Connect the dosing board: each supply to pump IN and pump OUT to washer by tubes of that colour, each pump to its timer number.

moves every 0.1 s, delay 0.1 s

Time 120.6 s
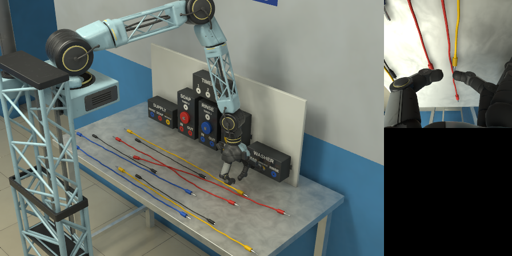C528 R547820733509599489578500563019t500478658i530624657m500520660r470624657e504644757

hold
hold
R499507506500504501500
R498516512500508501500
R498525511
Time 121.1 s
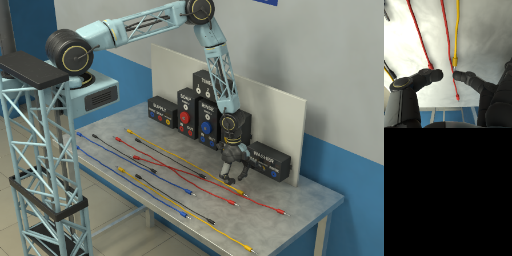C528 R547821733508599489579500561019t500478658i530624657m500520660r470624657e503645759

R500527505500502500500
R504521504
R509513508
R509509510
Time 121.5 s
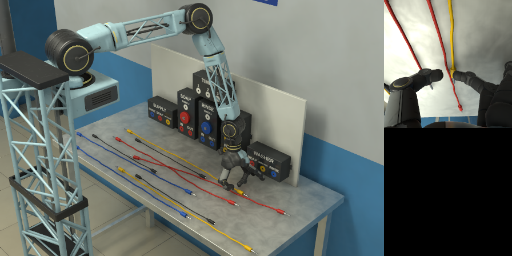C528 R547831736507599488582501557019t500478658i530624657m500520660r470624657e502656763

R505511507
R504514502
R501515500
R500509500
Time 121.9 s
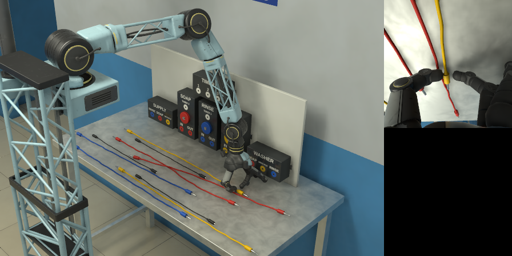C528 R550837739507599488582501557019t500478657i530624657m500520660r470624657e501664766

R500506501
hold
Rt500500503i500499501
Rt500498502i500500501m500499500
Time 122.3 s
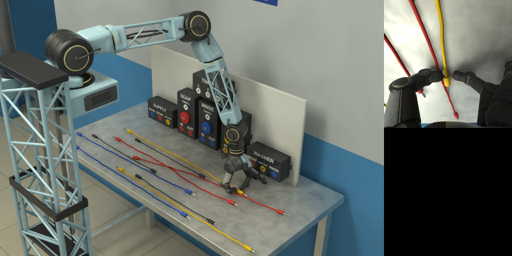C528 R550837739507599488582501557019t500478656i530625656m500520660r470624657e501664766

Rm500495500
hold
Rm500495500
Rm500495500
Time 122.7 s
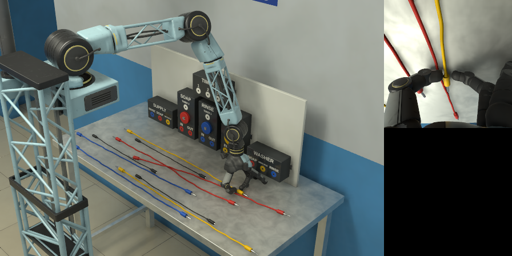C528 R550837739507599488582501557015t500477656i530624657m500516660r470624657e501664765

Rm500495500
Rm500495500
Rm500495500
Rm500495500
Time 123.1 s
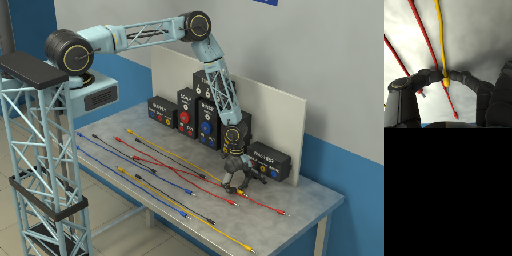C528 R550837739507599489582501557010t500477655i530624657m500510660r470624657e501664765

Rm500495500
Rt500504500i500499501m500494496r500498502
Rt500509498i500496504m500487491r500494505
R499504500t500513496i500492507m500482487r500493506
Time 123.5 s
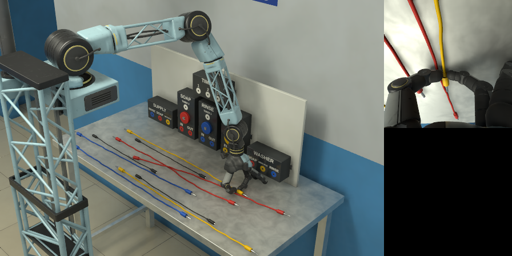C528 R550837739507599489582501557007t500477656i530624658m500507660r470624658e501664765

R500494501i500490508m500484490r500492506
R500483500t500511497r500492506
R500476500t500509497i500491507m500486492r500492506e495480507
R499476500t500507498i500492505m500489494r500492505
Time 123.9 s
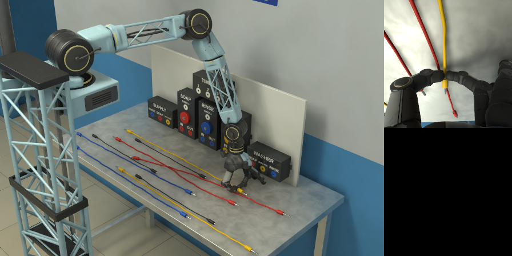C528 R550834740507599489582500557000t500481656i530616664m500505659r470615664e501660765

R500485500t500505499i500492505m500492496r500492505
Rt500503500m500495498r500492505
R500500500i500496502r500496502
Rt500504499i500499501m500494497r500501500
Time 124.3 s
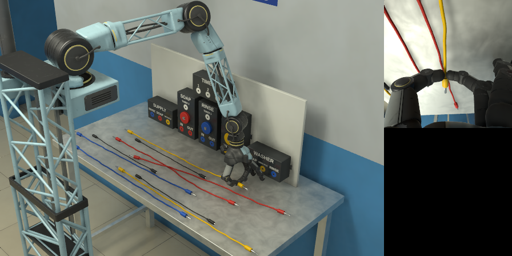C528 R550828739507599489582500557001t500481657i530607670m500506660r470605671e500654766

Ri500501499r500504498
hold
Ri500502498r500502498
hold
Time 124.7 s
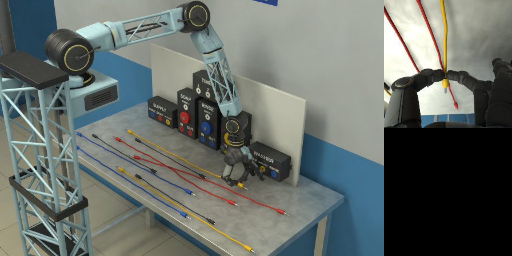C528 R550828740507599489582501557001t500481658i530607670m500506661r470607670e500655767

R500499500500499500500i500503499m500493496r500502498
R500495500500495500500i500504498r500504498
R500490500500489500500i500504498r500505497
R500484500500482500500i500503498
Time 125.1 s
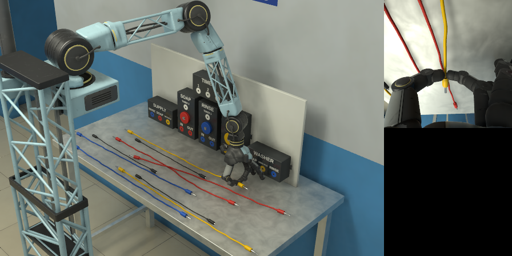C528 R550827740508599489581501559001t500481658i530610668m500506661r470610668e500654766

R499481500500477500500i500503498r500503498
R496481502500474500500i500503498r500503498
R492484506499471501500i500503498r500503498
R489486510499470501500i500502498
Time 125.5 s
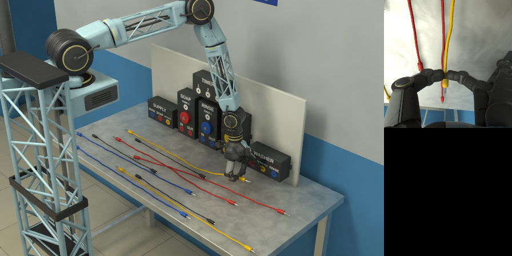C528 R549819740511599492554501584001t500481658i530615665m500506661r470613666e504640755

R487488513499470501500i500503497r500504497
R486489513499470501500i500502498
R485491513498470501500
R482493517498470501500
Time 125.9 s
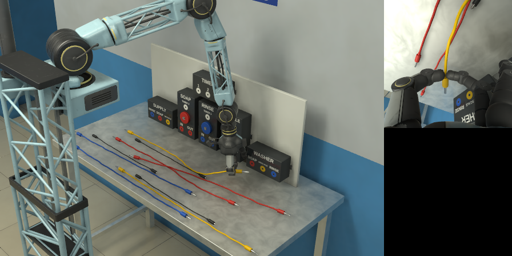C528 R544814745513599495517503599001t500481658i530617663m500506661r470616664e505634751

R477496521499470501500
R473499527499470501500
R469502532499470500500
R464506538499471500500
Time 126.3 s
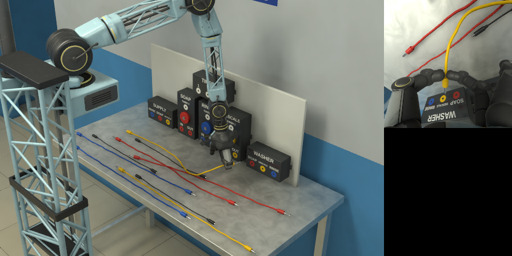C528 R534812755514599499467505594001t500481658i530618663m500506661r470617663e502630754

R463508541499473500500
R469509537499477500500e487507526
R480507531500482500500e489507521
R496506524500489500500e493507514
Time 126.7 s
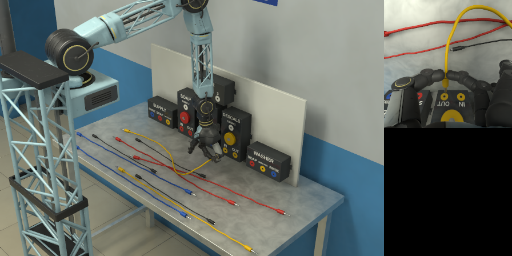C528 R520816771514599503435507576001t500481658i530618663m500506661r470617663e496633765

R509505520
R509504512
Ri500499501
R501500499r500499501
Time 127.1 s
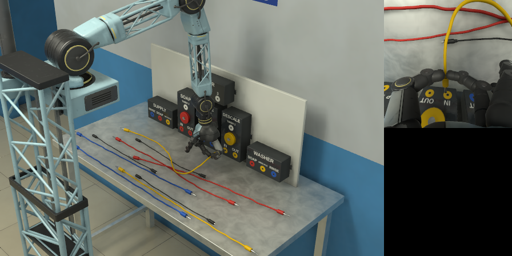C528 R521818778514599503430507571001t500481658i530618663m500506661r470617663e495635768

Ri500498502r500498501
hold
Ri500498501r500499501
Ri500500499
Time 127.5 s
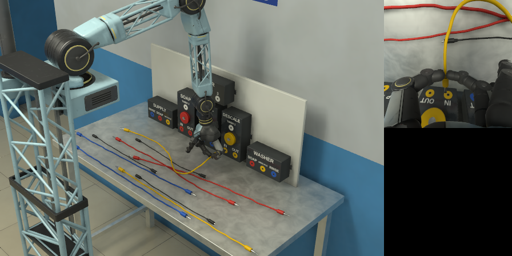C528 R522818778514599504430507571001t500481658i530616664m500506661r470615664e495635768

Ri500500499
R500500501i500500501r500499501
R503501505501499502500
R506503510501499504500
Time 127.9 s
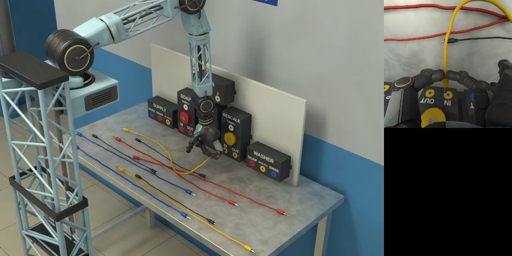C528 R522818779513599504430507571001t500481658i530617664m500506661r470615665e495635767

R509505512501500505500i500503498
R508505513501500505500
R507505510501500503500
R506505507
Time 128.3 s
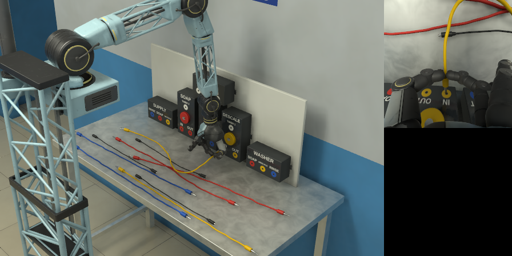C528 R525820784507600505429501571001t500481658i530618663m500506661r470615665e497639766

R506506506
R506505506i500499500
R504504504
R503501503i500498502
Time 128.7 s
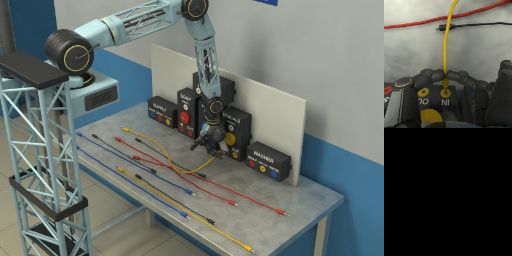C528 R527822786506600505429501571001t500481658i530618663m500506661r470615665e497642767

R501499502501499499500i500497502
R500498502502498498500
R499498501503498498500i500501499
R499498502503498498500
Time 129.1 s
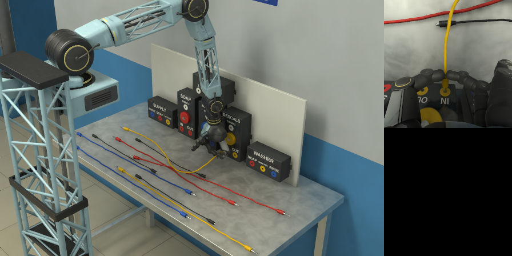C528 R528822787508599507428501570001t500481658i530613667m500506661r470615665e498641766

hold
hold
hold
hold
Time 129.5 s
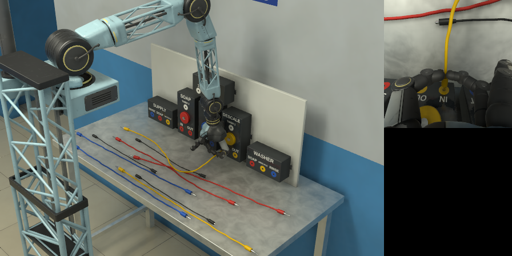C528 R527821788509599510427500569001t500481658i530616665m500506661r470615665e499641764

R502499501504497497500r500501499
R504498504507495493500i500504497
R507496506510494491500
R509496509510493492500i500504497r500501499
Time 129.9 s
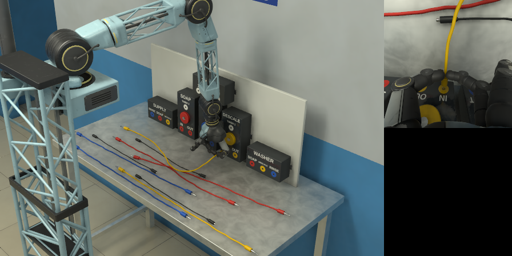C528 R528821788515598516424501565001t500481658i530617664m500505661r470615664e504641755

R509497508508494494500t500505498m500493496
R511497511506496496500m500492496
R513497514503498497500t500506497m500491495
R515496517r500499501
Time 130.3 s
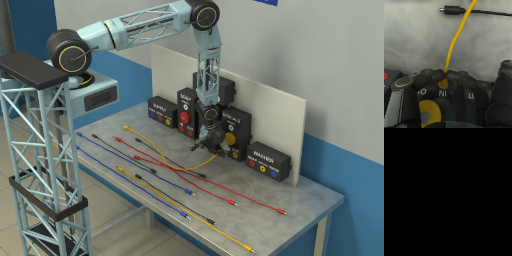C528 R530821789520594526421500561001t500481659i530620661m500506661r470616664e508643747

R512497513t500507497i500499501m500489494
hold
Rt500508496m500488492r500498501
Ri500499501m500487492r500498501
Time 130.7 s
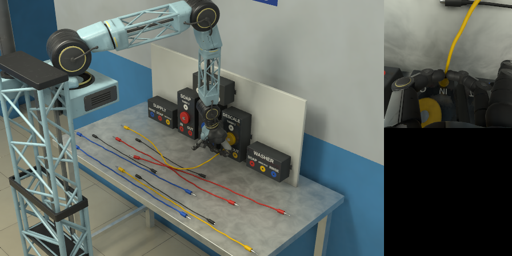C528 R531821791520594526421500561001t500481658i530619662m500506661r470615665e508643747

Rt500509495i500499501m500486491r500498501
hold
Rt500510495i500499501m500484490r500499501
R510497512
R512497513t500511494i500499501m500483489r500498501
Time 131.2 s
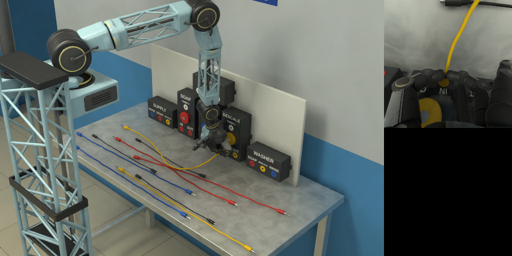C528 R531821791520594526421500561001t500481658i530618663m500506661r470613666e508643747

hold
Ri500499501m500482488r500498501
Rt500512494m500481488r500499501
Ri500499501m500480487r500498501
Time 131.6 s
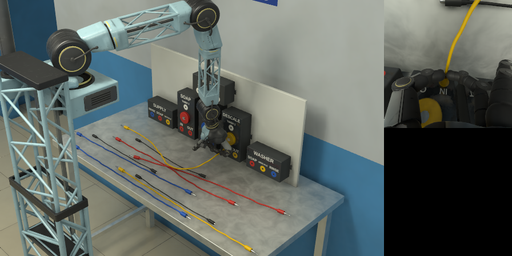C528 R531821791520594526421500561001t500482658i530616664m500506661r470608669e508643747

hold
Rt500513493i500499501m500479486r500498501
R512496514i500499501m500478485r500499501
Rt500514492r500499501
R513496515i500499501m500477484r500498502
hold
Rt500515491i500499501m500476482r500498501
hold
Rt500516491m500474482r500498501
Ri500499501m500474481
Rt500517490m500473480r500498501
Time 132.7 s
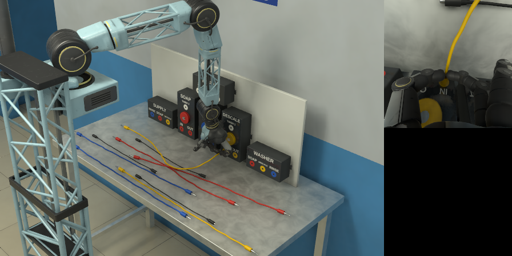C528 R531821791520595526421500561001t500482658i530613667m500506661r470605671e508643748

R512496514
R507496509t500512493i500503498m500482486r500504497
R502496504t500503497i500507495m500500494r500513492
R500498502t500497500i500510491m500512498r500516489
R500499501t500496500i500509492m500515499r500513490
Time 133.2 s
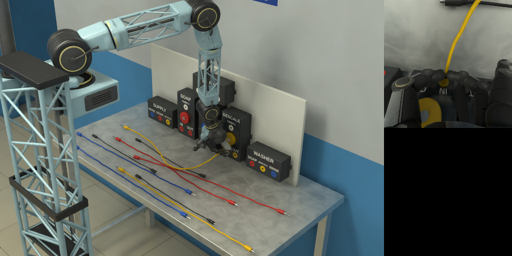C528 R531821791521594527421500561002t500481658i530617664m500507659r470612667e508643747

R501500501t500496500m500514502r500510492
R501500500t500496500m500506502
R499494496t500497500m500501501
R496487492
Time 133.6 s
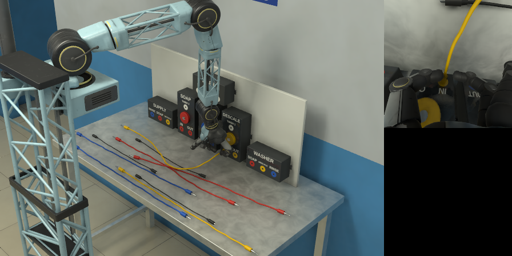C528 R531821791521594527420500560020t500478658i530624657m500521660r470624657e509643747

R490483487t500499500e501483488
R486484485t500501500
R489487485
R491490488
